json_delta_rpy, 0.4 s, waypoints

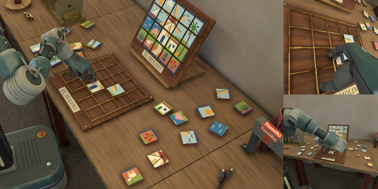R 367 -176 861, -11 6 -99, 89 -43 -13, 71, tips 15 3 125, 24 90 126, 6 89 125, -10 40 66, -22 39 60. Base. Camera 203 -1277 1848, 27 65 -71, 93 -37 1

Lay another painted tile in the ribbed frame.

{"arm": {"position": {"x": 43.3, "y": -74.3, "z": 21.2}, "rotation": {"roll": -3.1, "pitch": -6.6, "yaw": -1.3}, "grip": 0.75, "index": {"index_x": 0.0, "index_y": 0.1, "index_z": 0.0}, "middle": {"middle_x": 0.3, "middle_y": 1.5, "middle_z": 0.1}, "little": {"little_x": 0.2, "little_y": -0.1, "little_z": 0.0}}}
